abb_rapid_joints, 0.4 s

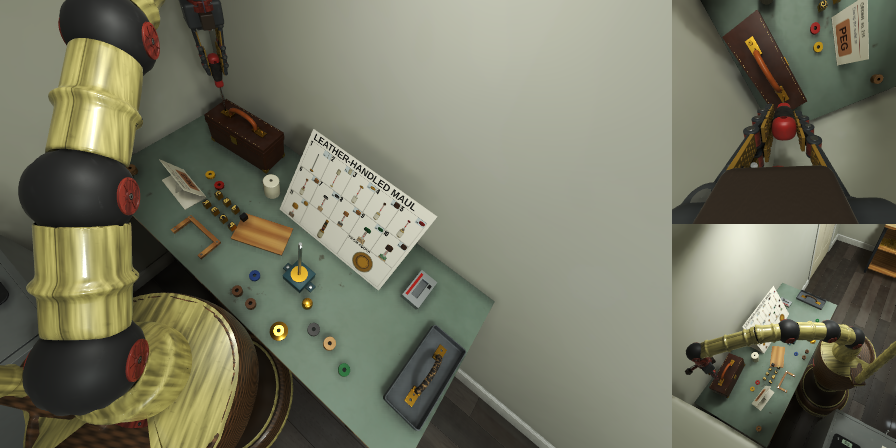R joints -13 53 7 40 1 79 152, 826 181 295, 0 1 -100, -64 77 1, 31. Torso joints 234. Base. Camera 54 -276 886, 50 0 -87, 20 -97 12
MoveAbsJ [-12.5,53.4,6.8,40.5,0.6,78.9,152.4], vmax, fine, tool0;
g_MoveTo 30.7;
Set_torso [234.1];
Set_base [0.0,0.0,0.0];

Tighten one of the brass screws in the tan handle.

MoveAbsJ [-12.6,53.4,6.3,40.0,0.5,79.9,143.5], vmax, fine, tool0;
g_MoveTo 21.4;
